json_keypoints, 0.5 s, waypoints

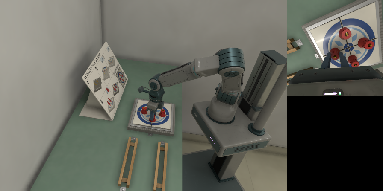R 456 -42 58, 0 0 -100, -63 -78 0, 28. Base. Camera 810 797 915, -26 -74 -62, -96 27 7
{"arm": {"points": [455.5, -41.8, 178.3, 471.0, -23.4, 58.4, 441.1, -60.4, 58.2]}, "base": [0.0, 0.0, 0.000]}

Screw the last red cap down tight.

{"arm": {"points": [455.6, -42.6, 197.2, 479.0, -15.2, 77.3, 433.4, -70.3, 77.1]}}
